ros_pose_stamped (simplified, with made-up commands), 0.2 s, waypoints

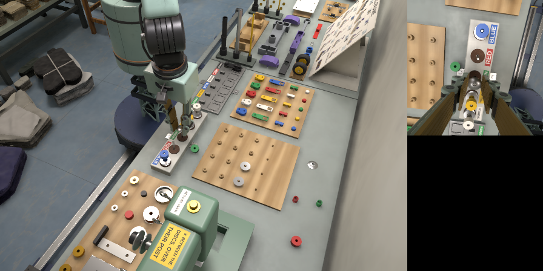R 473 -503 870, 0 8 -100, -100 1 0, 29. Base. Camera 817 -1062 1590, -27 59 -76, 91 42 0
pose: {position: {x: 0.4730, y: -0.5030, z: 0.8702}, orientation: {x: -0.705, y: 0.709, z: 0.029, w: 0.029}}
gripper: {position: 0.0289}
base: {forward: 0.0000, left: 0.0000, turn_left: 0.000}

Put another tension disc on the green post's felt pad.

pose: {position: {x: 0.4737, y: -0.5030, z: 0.8655}, orientation: {x: -0.704, y: 0.709, z: 0.028, w: 0.029}}
gripper: {position: 0.0250}
